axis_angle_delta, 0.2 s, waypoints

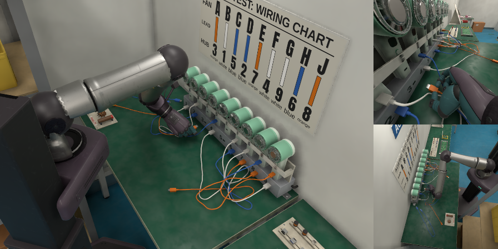R 505 -273 13, 43 -41 -80, -69 -72 0, 4, tips 18 33 106, 18 60 108, 6 45 62, -10 43 55, -22 42 51. Base. Camera -459 -472 901, 73 17 -66, 24 -97 1

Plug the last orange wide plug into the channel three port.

position: 1.4 -1.3 -0.1; rotation: -0.72 0.63 0.29 0.9; gripper: 0.0; thumb: 0.0 0.7 -0.3; index: 0.2 -0.9 -0.4; middle: 0.0 0.0 0.0; ring: 0.0 -0.1 0.0; little: 0.1 -0.1 0.0
